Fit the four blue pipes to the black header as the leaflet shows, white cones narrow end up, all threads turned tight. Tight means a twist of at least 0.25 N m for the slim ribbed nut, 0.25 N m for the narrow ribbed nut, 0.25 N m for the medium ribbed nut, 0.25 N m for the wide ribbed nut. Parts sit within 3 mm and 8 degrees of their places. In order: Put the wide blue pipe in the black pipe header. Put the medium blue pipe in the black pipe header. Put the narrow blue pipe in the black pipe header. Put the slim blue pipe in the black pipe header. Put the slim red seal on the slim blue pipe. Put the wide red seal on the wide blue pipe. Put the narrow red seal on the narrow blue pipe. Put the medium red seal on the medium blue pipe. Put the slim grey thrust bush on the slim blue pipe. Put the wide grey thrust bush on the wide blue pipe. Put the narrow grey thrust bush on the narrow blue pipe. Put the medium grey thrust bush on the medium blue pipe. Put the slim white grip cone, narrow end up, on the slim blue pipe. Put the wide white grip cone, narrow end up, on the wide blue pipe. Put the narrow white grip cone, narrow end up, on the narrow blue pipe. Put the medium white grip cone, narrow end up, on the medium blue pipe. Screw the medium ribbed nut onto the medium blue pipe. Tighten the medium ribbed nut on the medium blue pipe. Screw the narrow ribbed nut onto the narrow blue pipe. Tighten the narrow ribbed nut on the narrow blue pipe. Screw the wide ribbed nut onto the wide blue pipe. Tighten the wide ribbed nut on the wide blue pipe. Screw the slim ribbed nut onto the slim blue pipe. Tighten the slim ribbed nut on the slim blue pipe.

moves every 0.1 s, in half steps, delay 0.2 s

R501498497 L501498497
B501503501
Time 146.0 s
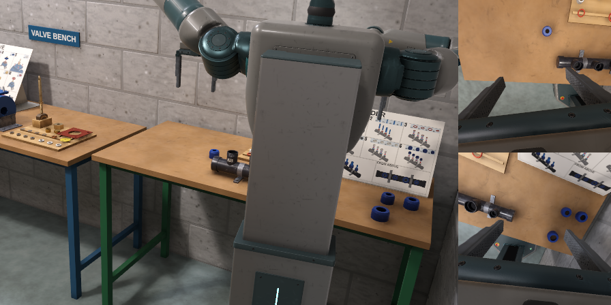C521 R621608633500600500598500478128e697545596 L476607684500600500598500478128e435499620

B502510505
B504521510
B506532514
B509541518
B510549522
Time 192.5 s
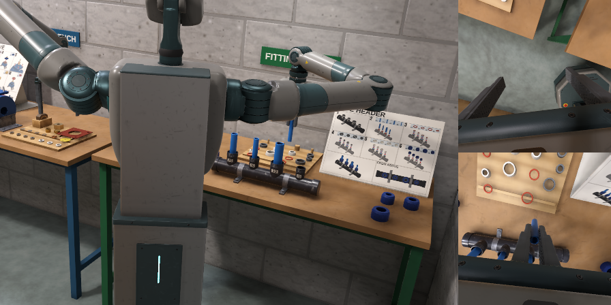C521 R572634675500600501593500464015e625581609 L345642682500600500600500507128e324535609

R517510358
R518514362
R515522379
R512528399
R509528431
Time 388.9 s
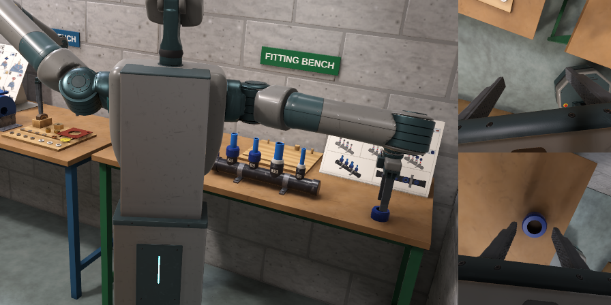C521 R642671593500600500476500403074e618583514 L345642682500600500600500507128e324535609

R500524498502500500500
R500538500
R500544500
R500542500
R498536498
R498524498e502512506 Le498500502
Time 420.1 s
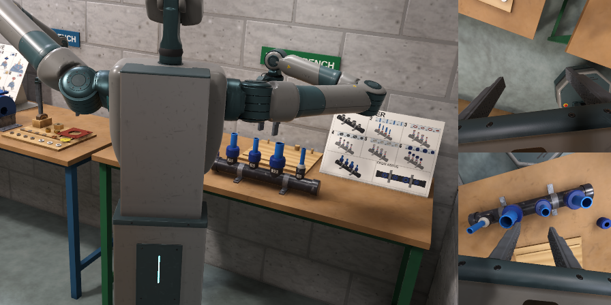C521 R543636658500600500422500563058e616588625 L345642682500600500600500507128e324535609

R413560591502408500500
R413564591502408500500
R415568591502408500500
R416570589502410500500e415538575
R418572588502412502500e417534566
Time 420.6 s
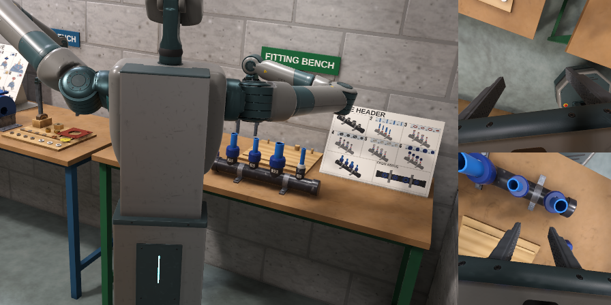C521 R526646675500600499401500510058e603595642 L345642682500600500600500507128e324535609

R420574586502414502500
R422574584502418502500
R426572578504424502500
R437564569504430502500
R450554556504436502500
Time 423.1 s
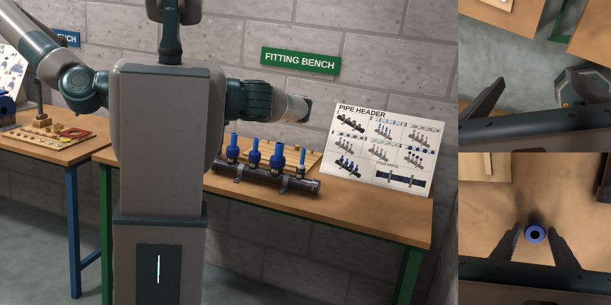C521 R499682704500600500448500415058e573612661 L345642682500600500600500507128e324535609

R500500498500500500460
R502498498500500500460
R502498498500500500490
R502498498500500500490
R502498498500500500490
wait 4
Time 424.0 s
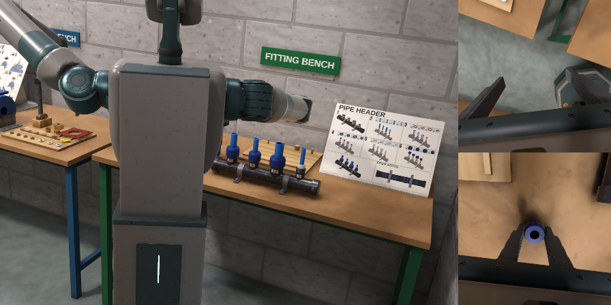C521 R498682704500600500448500415041e572612661 L345642682500600500600500507128e324535609

R502486498
R502468498500496500500
R504440496500484500500
R507416491500468500500
R526400476500454500500
R549398456500444500500
R571404436500434500500
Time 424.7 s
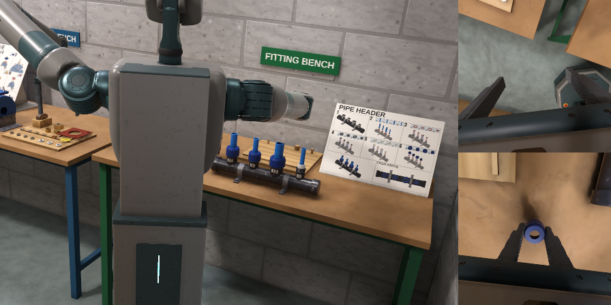C521 R499675704500600500454500411041e573608662 L345642682500600500600500507128e324535609

R586412421498428500500
R596422411498422498500
R599428408498416498500
R601436406498412498500
R603440404498408498500
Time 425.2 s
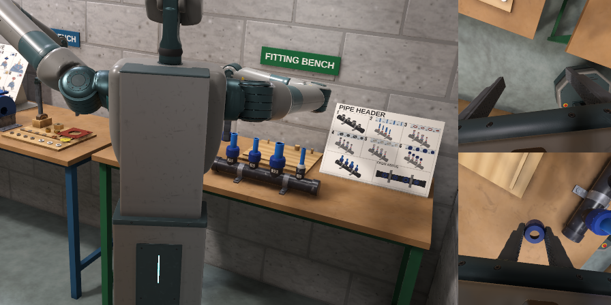C521 R514655691500600501503501400041e592596652 L345642682500600500600500507128e324535609

R605446402498406498500e595464403
R607448400498404498500
R607452400498404498500
R607454400498404500500
R609460400498404498500
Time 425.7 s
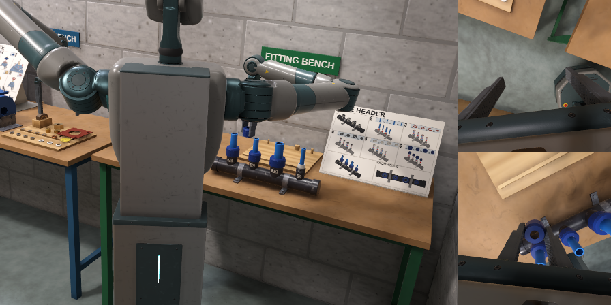C521 R534643672500600501562501422041e612589632 L345642682500600500600500507128e324534609

R609462400498404498500
R609466400498408498500
R609470400498410498500
R609476400498416498500
R605484400498420498500
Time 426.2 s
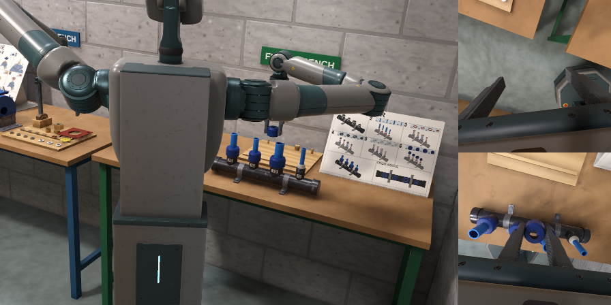C521 R554636655500600501595500470041e624585609 L345642682500600500600500507128e324534609

R592496411500424500500e524488344
R577508426500430500500
R552518450500438500500
R532520470500446498500
R515516485500464498500
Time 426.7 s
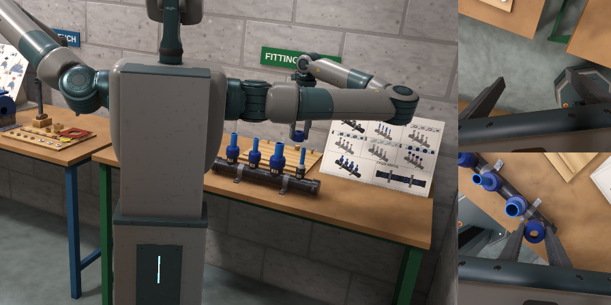C521 R574634637499600500597500525041e632582576 L345642682500600500600500507128e324535609

hold
hold
R500498498500498500500
R500498498
hold
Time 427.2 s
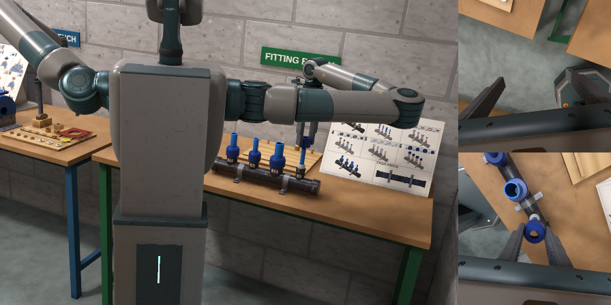C521 R578637633500600500588500547041e632581568 L345642682500600500600500507128e324535609

R500506498
R500516498
R500530498
R500540498
R498542498
R500536498
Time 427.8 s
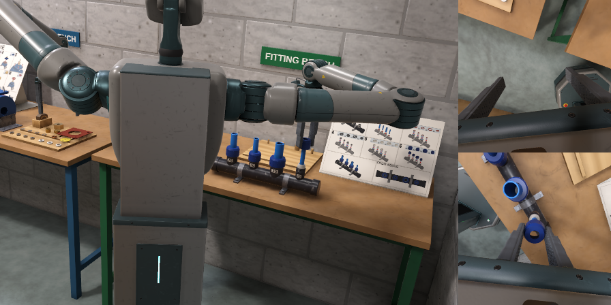C521 R578639633500600500588500547041e632581568 L345642682500600500600500507128e324535609

R500528498
R500522498
R500526498
R500536498
R498544498
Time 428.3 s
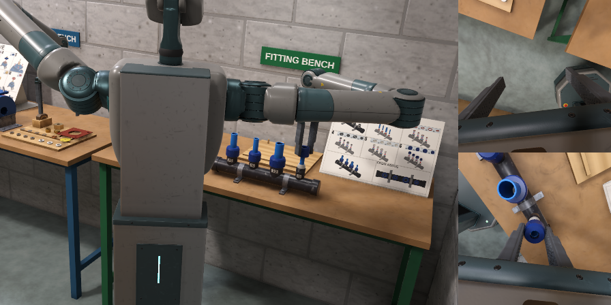C521 R578646633500600500588500547041e632581567 L345642682500600500600500507128e324535609

R500546498
R498542498
R500536498
R500528498
R500518498
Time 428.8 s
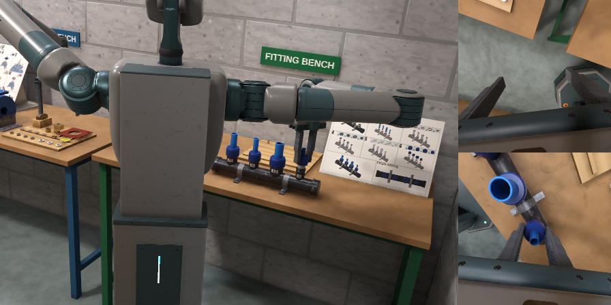C521 R578655633500600500588500547041e632581568 L345642682500600500600500507128e324535609

R500510498
hold
hold
hold
R500502498500546500500
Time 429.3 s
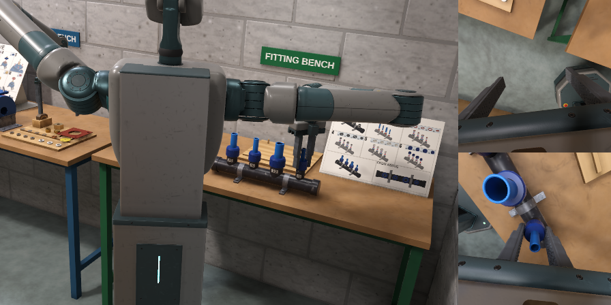C521 R578658633500600500588500547041e632581568 L345642682500600500600500507128e324535609

R500502498500594500500
R500502498500632500500e502508504
R500502498500646500500
R500502498500650500500
R500502498500652500500
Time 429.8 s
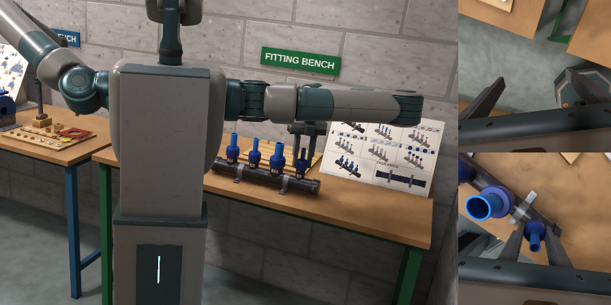C521 R578658633500600500600500501041e632581568 L345642682500600500600500507128e324535609

R502502498500654500500
R502502498500654500500
R502502498500654500500
R502502498502654500500e502506500
R502502498502654500500
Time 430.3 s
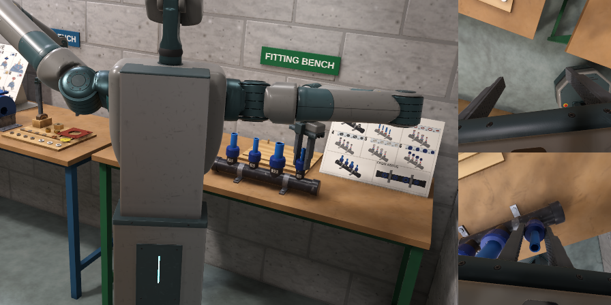C521 R578658633500600500552500414041e632582568 L345642682500600500600500507128e324535609

R502502498500654500500
R502502498502654500500
R502502498502654500500
R502502498502654500500
R502502498502654500500
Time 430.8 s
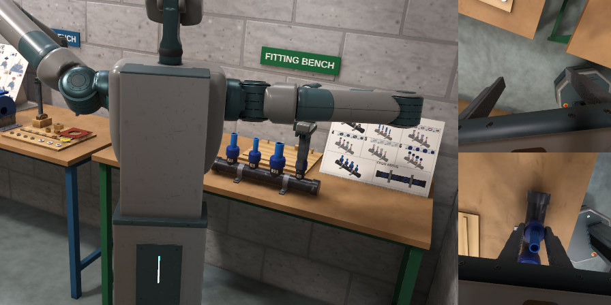C521 R578659633500600500451500413041e632582568 L345642682500600500600500507128e324535609

R502502498502654500500e502506500
R502502498500654500500
R502502498500654500500
R502502498500654500500
R502502498500654500500
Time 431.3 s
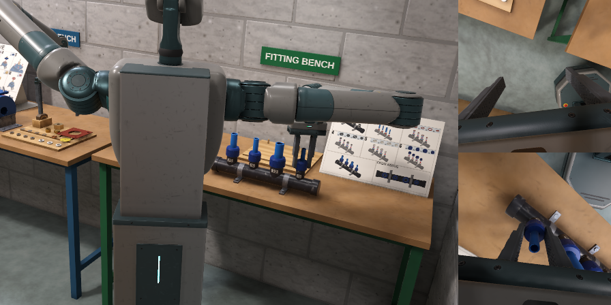C521 R578659633500600500400500499041e632582568 L345642682500600500600500507128e324535609

R500502498500654500500
R500502498500654500500
R500502498500652500500e502506502
R500502498500652500500
R500502498500654500500
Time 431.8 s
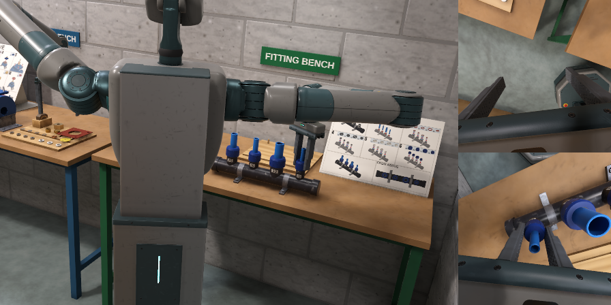C521 R578659633500600500450500586041e632582568 L345642682500600500600500507128e324535609

R500502498500652500500
R500502498500620500500
R500502498500574500500
hold
hold
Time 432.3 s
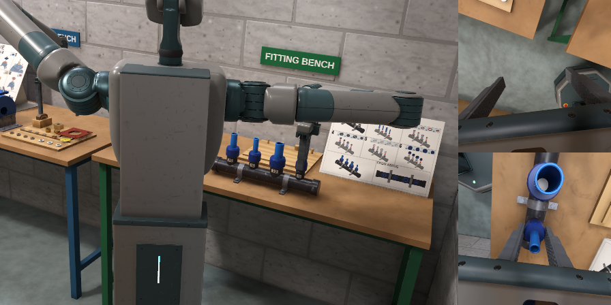C521 R578659633500600500542500591041e632582568 L345642682500600500600500507128e324535609

hold
hold
R500500498500502500512
hold
hold
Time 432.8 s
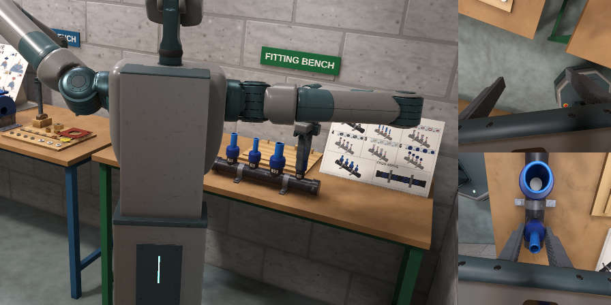C521 R578659633500600500550500587041e632582568 L345642682500600500600500507128e324535609

hold
R500498498502486500500
R500496498502444500500
R500496498500400500500
R500496498500368500500
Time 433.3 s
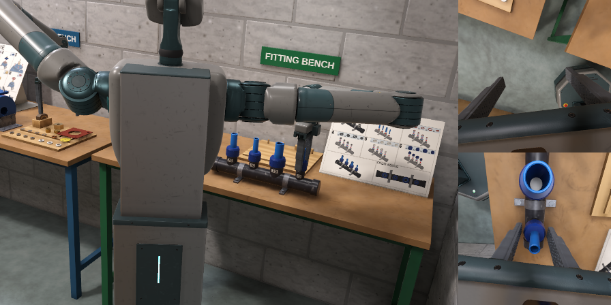C521 R578659633500600500547500588053e632582568 L345642682500600500600500507128e324535609

R500498498500354500500e500504506
R500498498500348500500
R500498498500348500500
R500498498500348500500
R500500498502348500500
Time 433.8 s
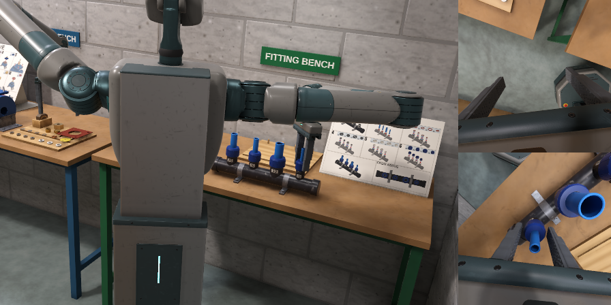C521 R578659633500600500460500592053e632582568 L345642682500600500600500507128e324535609

R498500498502346500500e500504504
R500498498502346500500
R498498498500348500500
R500498498500348498500
R500498498500348500500
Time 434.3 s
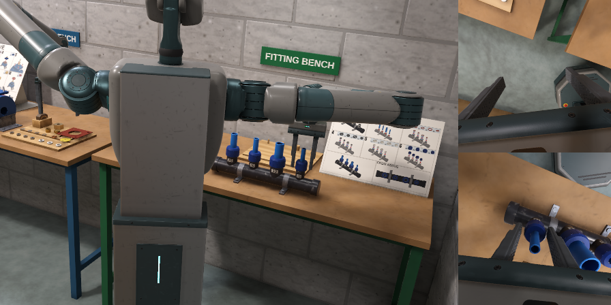C521 R578659633500600500400500499053e632582568 L345642682500600500600500507128e324535609

R500498498500348500500
R500498498500348500500e502506502
R500498498500348500500
R500498498500346500500
R500500498500346500500
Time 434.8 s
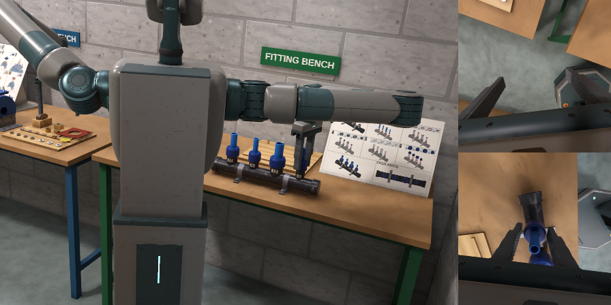C521 R578659633500600500442500419053e632582568 L345642682500600500600500507128e324535609

R500500498500346500500
R500498498500348500500
R500498498500348500500
R498498498500348500500e502504504
R498498498500358500460
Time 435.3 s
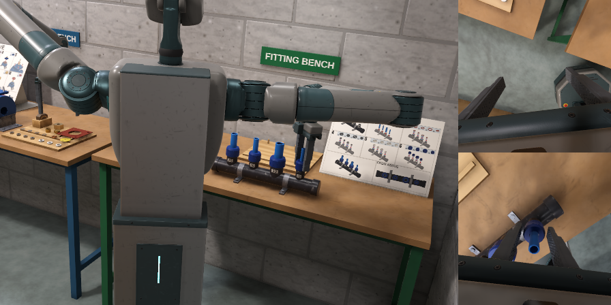C521 R578659633500600500543500410053e632582568 L345642682500600500600500507128e324535609

R498498498502398500460
R500498498502444500460
hold
hold
R502498498500498500490
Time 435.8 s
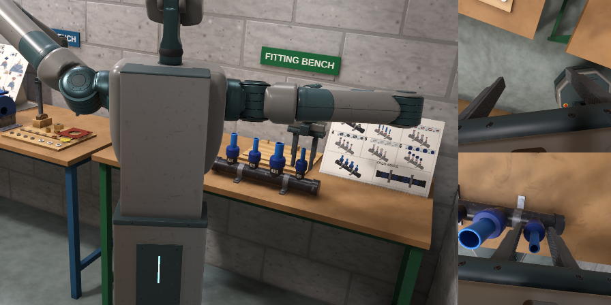C521 R578659633500600500593500463041e632582568 L345642682500600500600500507128e324535609

R500498498500510500490
R500500498500552500490
R500500498500596500500
R500500498500630500500
R502500498500646500500
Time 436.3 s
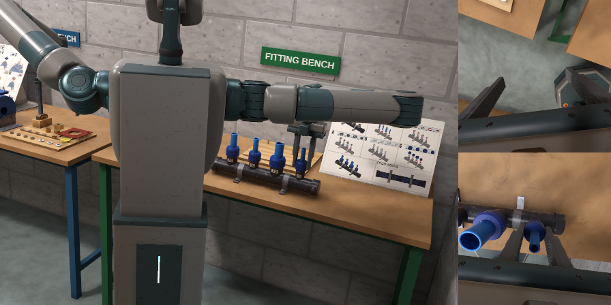C521 R578659633500600500588500452040e632582568 L345642682500600500600500507128e324535609

R502500498500652500500e502506504
R502500498500654500500
R502500498500652500500
R502500498500652502500
R500500498500652502500
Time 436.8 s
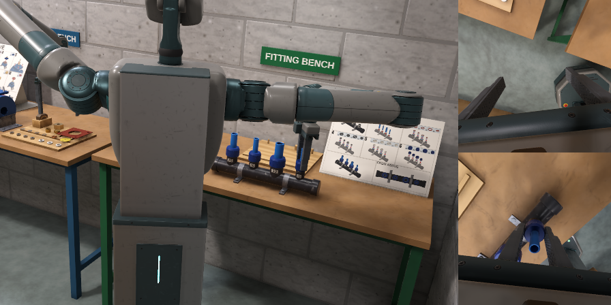C521 R578659633500600500507500400040e632582568 L345642682500600500600500507128e324535609

R500500498500654502500
R500500498500654502500e500504504
R500500498500654502500
R500500498500654502500
R500500498502654502500
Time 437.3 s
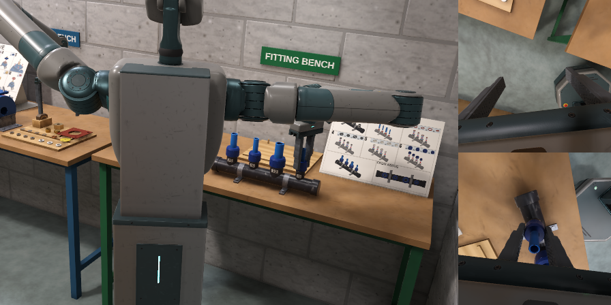C521 R578659633501600500416500445040e632582568 L345642682500600500600500507128e324535609

R500500498502654502500
R500500498502652502500e500504500
R500500498502652502500
R500500498502652500500
R500500498502654500500
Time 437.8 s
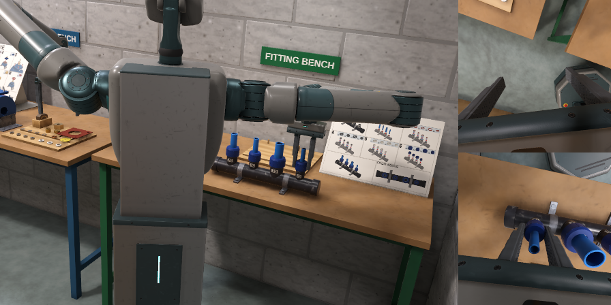C521 R578659633500600499416501555040e632582569 L345642682500600500600500507128e324535609

R500500498502654500500
R500500498502654500500
R500500498502654500500e502502498
R500500498502646500500
R500500498502606500500
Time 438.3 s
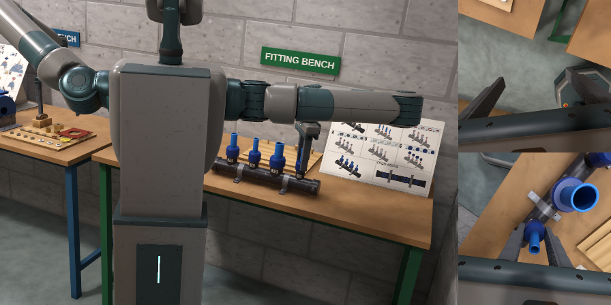C521 R578659633500600499496501600040e632582569 L345642682500600500600500507128e324535609

R500500498502560500500
hold
hold
hold
hold
